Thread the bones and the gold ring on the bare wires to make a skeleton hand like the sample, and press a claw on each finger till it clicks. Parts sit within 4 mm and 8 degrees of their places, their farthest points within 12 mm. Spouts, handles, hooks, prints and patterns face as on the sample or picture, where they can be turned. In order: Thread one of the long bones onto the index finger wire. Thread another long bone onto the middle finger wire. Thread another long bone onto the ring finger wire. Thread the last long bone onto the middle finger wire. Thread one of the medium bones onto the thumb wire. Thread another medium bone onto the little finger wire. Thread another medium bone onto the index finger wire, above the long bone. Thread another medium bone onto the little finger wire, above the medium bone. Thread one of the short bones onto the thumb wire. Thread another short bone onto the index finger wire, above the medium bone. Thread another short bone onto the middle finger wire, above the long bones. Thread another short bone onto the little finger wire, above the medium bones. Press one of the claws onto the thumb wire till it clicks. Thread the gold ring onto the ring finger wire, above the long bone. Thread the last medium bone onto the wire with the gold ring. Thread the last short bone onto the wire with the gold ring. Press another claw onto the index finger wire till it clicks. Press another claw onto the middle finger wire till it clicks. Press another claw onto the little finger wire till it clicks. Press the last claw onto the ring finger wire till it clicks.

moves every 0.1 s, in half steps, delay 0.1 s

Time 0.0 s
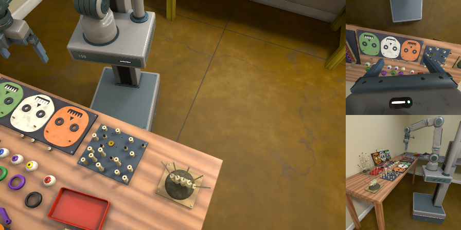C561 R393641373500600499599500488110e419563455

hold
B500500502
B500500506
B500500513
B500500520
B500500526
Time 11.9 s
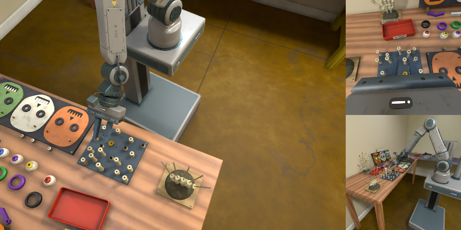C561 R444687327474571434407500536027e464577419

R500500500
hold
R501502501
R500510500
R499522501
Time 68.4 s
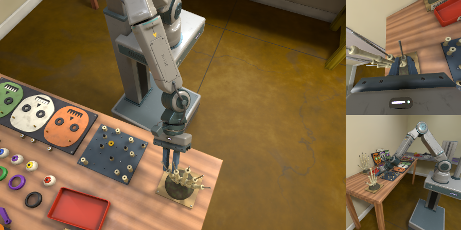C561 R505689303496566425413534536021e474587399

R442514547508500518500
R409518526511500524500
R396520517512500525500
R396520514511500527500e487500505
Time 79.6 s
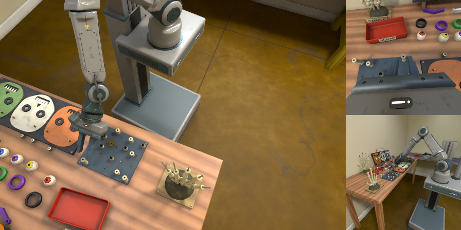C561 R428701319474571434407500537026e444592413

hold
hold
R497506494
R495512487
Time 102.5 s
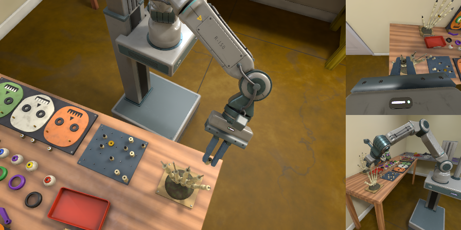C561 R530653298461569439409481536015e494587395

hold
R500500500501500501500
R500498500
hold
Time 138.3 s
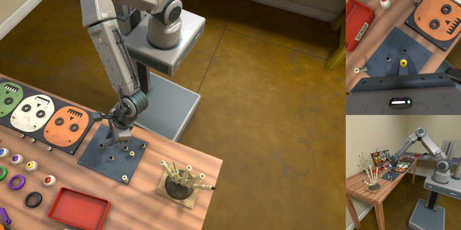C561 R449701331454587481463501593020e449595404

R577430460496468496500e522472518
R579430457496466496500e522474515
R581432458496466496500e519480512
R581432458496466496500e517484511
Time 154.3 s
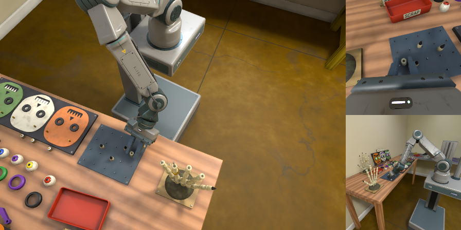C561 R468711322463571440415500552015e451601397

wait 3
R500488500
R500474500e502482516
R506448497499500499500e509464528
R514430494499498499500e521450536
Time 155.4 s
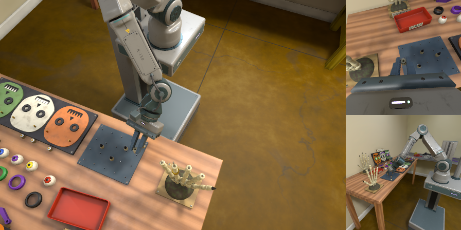C561 R475692319466570438414502550015e458589406

R563418474497490494500e536464529
R562416473497492494500e532468527
R563418474497492494500e529474525
R562418476497492494500e525478521
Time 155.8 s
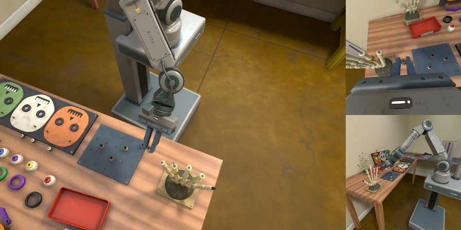C561 R488675314473570434411507544015e465581412

R562420476497492494500e520484516
R556424476497492494500e516488512
R549436480497494494500e512492508
R538448483497494494500
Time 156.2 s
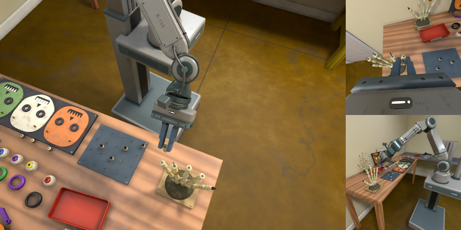C561 R499660310479570432409511539015e470577415

R525464488
R514478494
hold
R503496500
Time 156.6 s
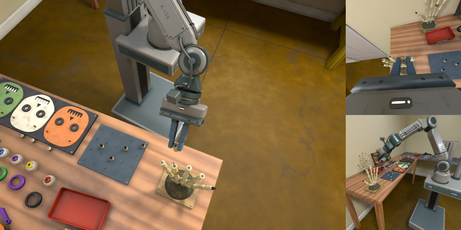C561 R507650307483570430408514536015e471576416

hold
hold
hold
R495502487
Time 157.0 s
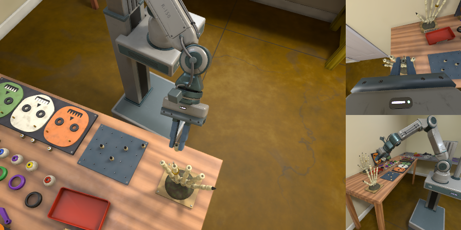C561 R507649307483570430408514536015e471576416

R489502476
R486508465501500499500
R485512464
R491518475
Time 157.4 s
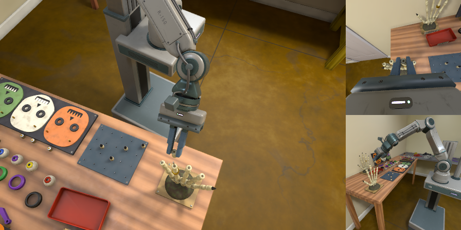C561 R505650302484570431408514536015e470579413

R500522489
R504522498e495510487
R504526498
R504536498
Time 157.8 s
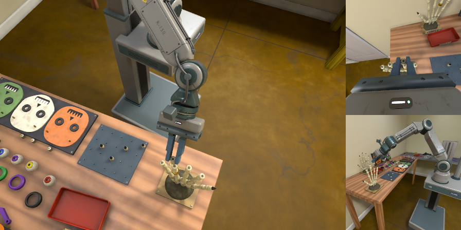C561 R505654299484570431408514536015e469581409

R507542498
R506536500
R504524498
hold
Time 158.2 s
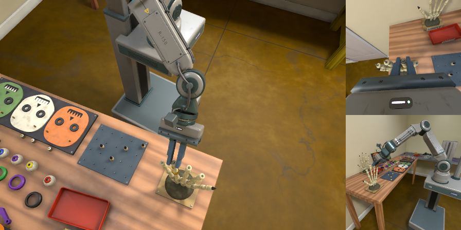C561 R506662299484570431408515536015e469584405

hold
R500500500
hold
R500500500500500500510
R500500500500500500506
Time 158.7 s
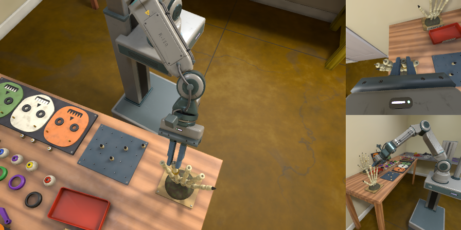C561 R506663299484570431408515536015e470584404

R501500501
R503500511
R509500525
R513504551e504478528
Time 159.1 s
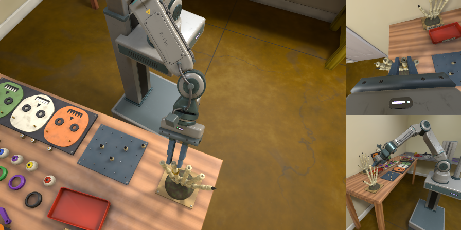C561 R506663300484570431408514536021e470584405

R508512571500500500504e505472538
R475530570502500504500e498476540
R445548558503500506500e488486530
R425560547503500506500e477496522
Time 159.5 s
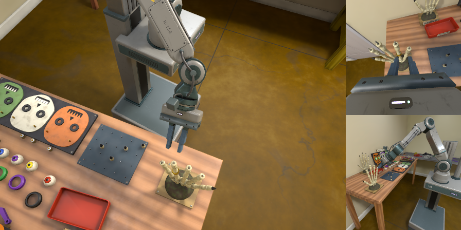C561 R504668313482570431408513536025e471579412

R421562546503500506500e472502515
R421562546504500507500e466508509
R422560545504500507500e461512507
R421560543502500507500e453516505
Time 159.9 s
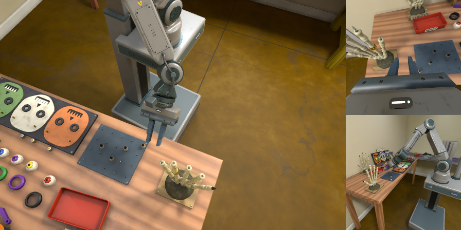C561 R488681323479571432407508536025e465579415

R421560546502500507500e448522503
R423560543504500507500e445526503
R427560539504500507500
R443558526
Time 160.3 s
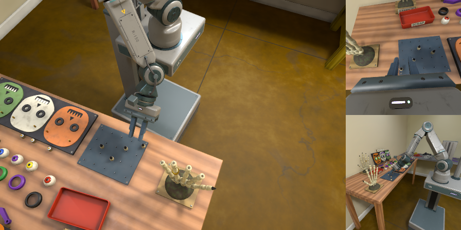C561 R471693331476571434407502536025e454583416

R462552511500500503500
R479540499
R491526495
R498512496
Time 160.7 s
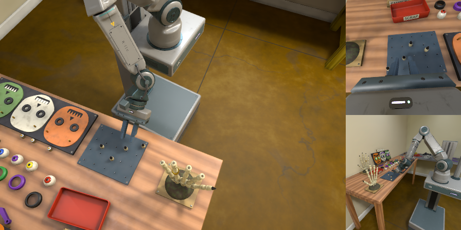C561 R464703333475571434407500536025e445591413

hold
hold
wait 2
R497510494
R494520489
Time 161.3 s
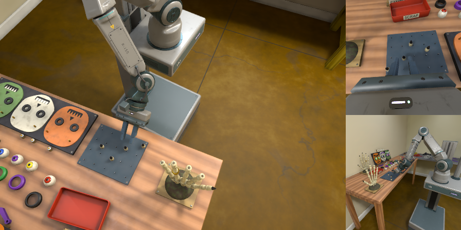C561 R464704333474571434407500536025e444593412

R491532480
R491536478
R492532482
R495520487e485526486
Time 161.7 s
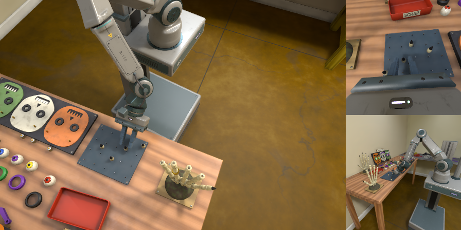C561 R462710329475571434407500536025e441598408

R498510496
hold
hold
R500498500500500500475
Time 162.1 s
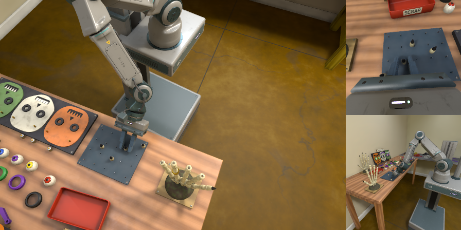C561 R462713328475571434407500536025e439602406

hold
hold
hold
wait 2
R500488500
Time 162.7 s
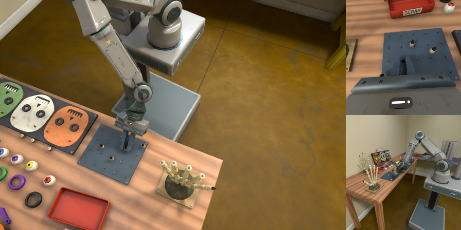C561 R462713328475571434407500536013e439602406

R501472499
R510448495499500501500
R524432489500500503500
R548430479502500504500e565446510
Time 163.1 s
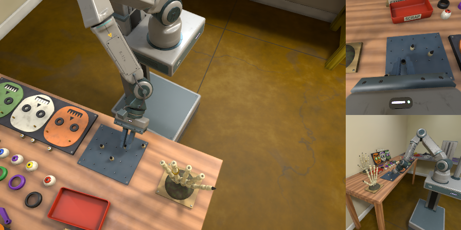C561 R463705327474570434407500536013e443597408

R570436470503500506500e572458494
R580442465503500506500e572468485
R584442464503500506500e570472484
R581442464502500507500e565480484
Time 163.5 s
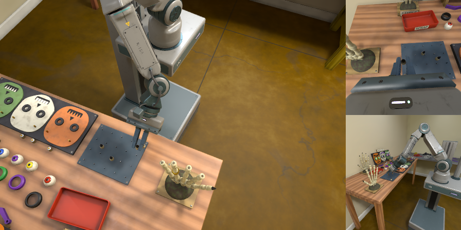C561 R477692321472571435407496536013e457587408

R581442464503500508500e558486486
R581442464504500507500e551494485
R582442462503500506500e546498480
R582444462502500507500e543502478
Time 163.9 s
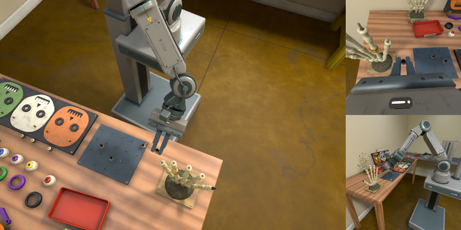C561 R495679314468570437407490536013e469584405

R581444464502500507500e543508475
R581444464502500507500e542512473
R581442464503500506500e543514472
R581444464503500506500e546516469
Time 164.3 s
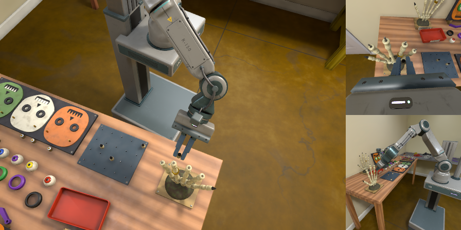C561 R512667307464570438408485536013e478585400

R574448465502500507500e546518469
R563454471500500506500e542518473
R552464477500500503500
R535474484500500503500
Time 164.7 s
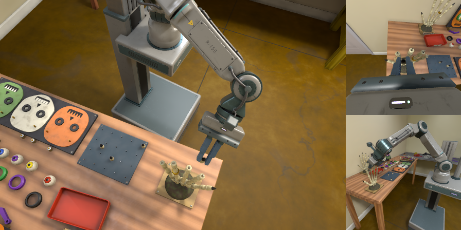C561 R527657300462569439409481536013e488589394

R521486490
R508494494
R503496497
hold
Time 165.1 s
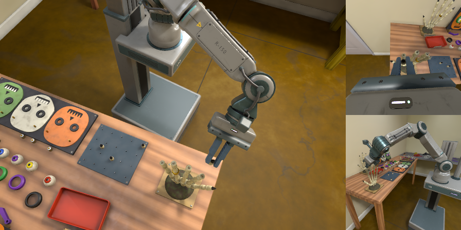C561 R531654298461569439409480536013e492590392

hold
hold
R494500489
R488500475
R483504462
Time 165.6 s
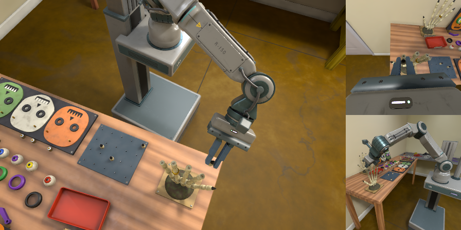C561 R530654297461569439409480536013e492591392

R482510461
R484518474
R490522490e491512489
R494522500
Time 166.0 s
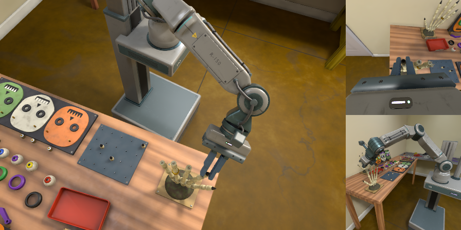C561 R527656290461569439409480536013e492594388

R496520502
R497522503
R496526504
R494524500
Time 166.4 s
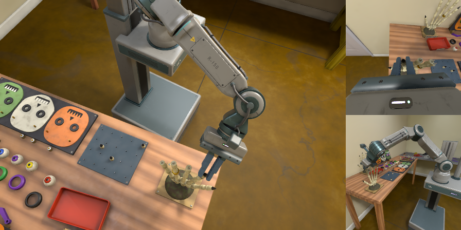C561 R526661291461569439409480536013e491596387

R496526502
R493534502
R493540502506500500500
hold
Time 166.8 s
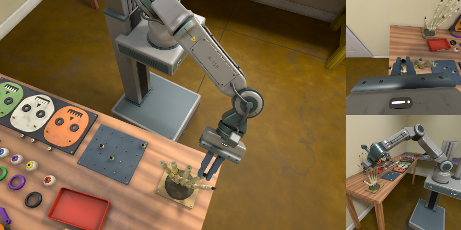C561 R526661291461566436409481536013e491595388

hold
R494540500
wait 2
R497524500
R499510499510502498510
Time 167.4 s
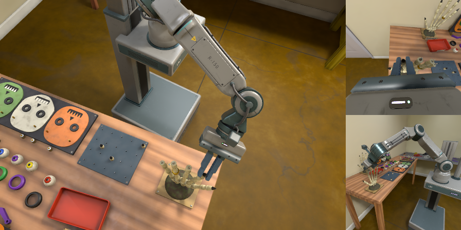C561 R526661291461566436409480536013e491595388

R500506497507502498506
hold
hold
R502498504
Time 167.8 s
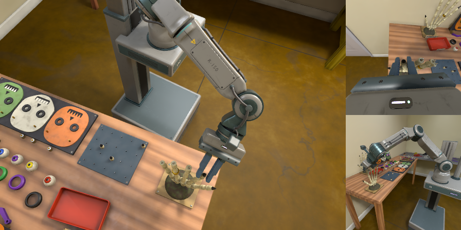C561 R526662290460568439409480536019e491596387

R505500513e494498503
R509500528e493490510
R507502554e491474524
R500508572500500497505
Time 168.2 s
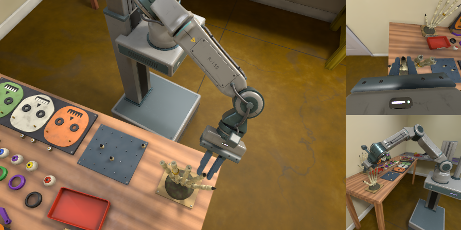C561 R527662293461569439409480536019e490595388

R462522569
R425534553500500494500
R405540542498500493500e443470545
R403540541498500493500e443476543
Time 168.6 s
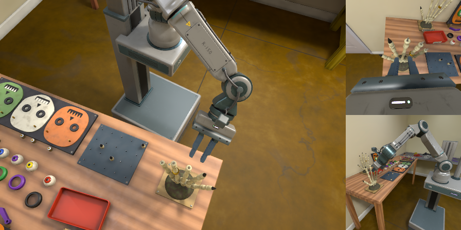C561 R520666306462569438408482536024e485587397

R403540541498500493500e450478541
R402540539498500493500e456480541
R402540539498500493500e457486539
R402540539e457490537
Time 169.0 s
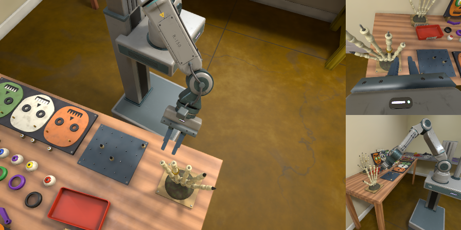C561 R499675314466570437408487536024e474582406

R403538541498502496500e457494534
R405538539497502494500e454496534
R405540539498500493500e450502532
R402540539498500493500e443506531
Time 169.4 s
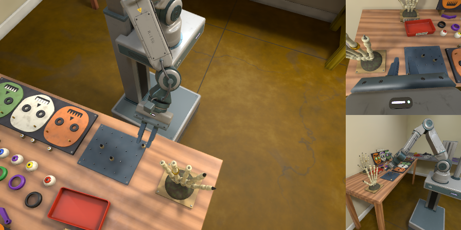C561 R479683322468570436407491537024e465580413

R402540539498500493500e437512531
R405540539497500494500e430520533
R406540538497500494500e427526536
R409540535497500494500e427530536
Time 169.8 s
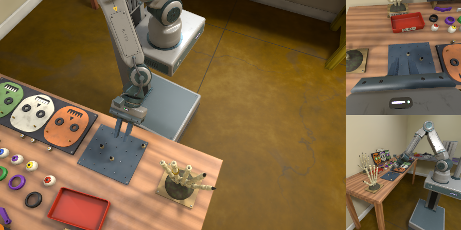C561 R458691330472571435407496536024e452583420

R427542525498500496500e431538523
R449544510500500497500
R472538498
R487526493
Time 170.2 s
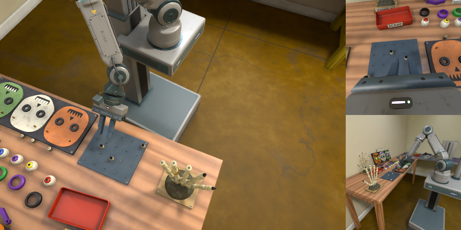C561 R443700335474571434407500536024e438590425

R497514497
hold
hold
hold
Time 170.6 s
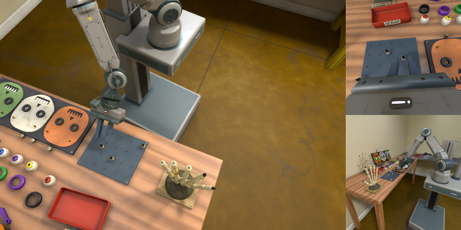C561 R441704335474571435407500536024e434594423

R498510493
R495520487
R494534480
R491538478
R492534482
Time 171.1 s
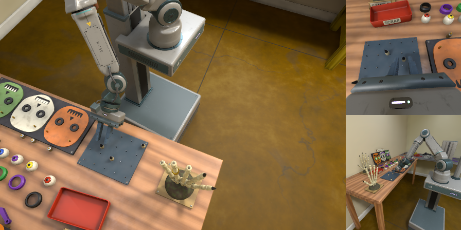C561 R440708332474571434407500536024e432597420

R495520487
R498508496
hold
hold
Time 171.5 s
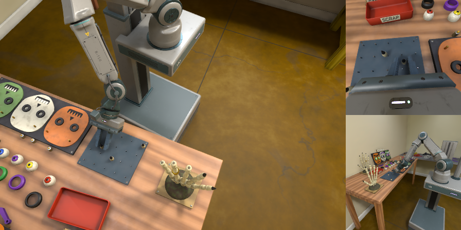C561 R439713329474571435407500536024e430602417

R500500500497500500476
hold
R499500501500502500500
hold
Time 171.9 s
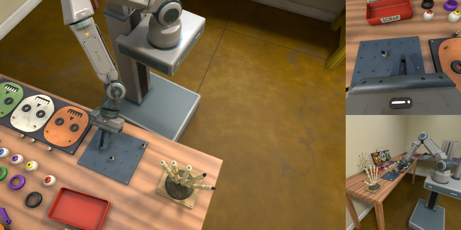C561 R439713329474570434407500536013e429603417

R500500500
hold
hold
R500488500
R501472499
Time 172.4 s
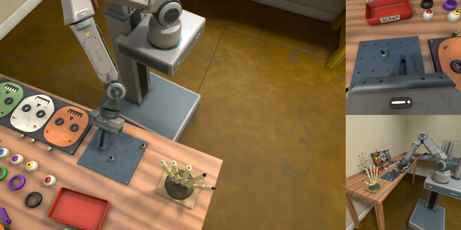C561 R439713329474571434407500537013e430603417

R511448497
R525432491
R550428482e562440504
R571434474
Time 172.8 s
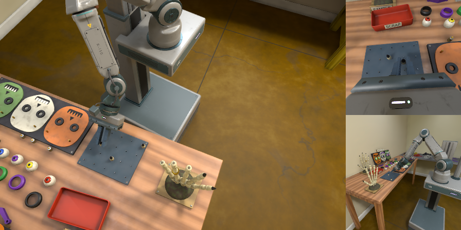C561 R441703329474570434407500537013e437594419

R583440471501500501500
R586440471
R586440471
R583442471e565470495
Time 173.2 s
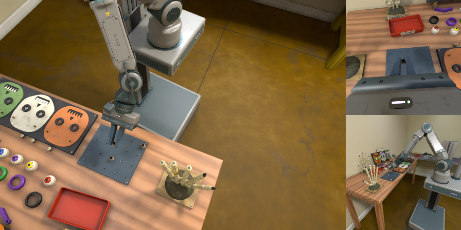C561 R458690323473571434407499537013e453584417

R584442469501498501500e556476496
R584442469e552480497
R586442471e548484496
R586442471e541490495
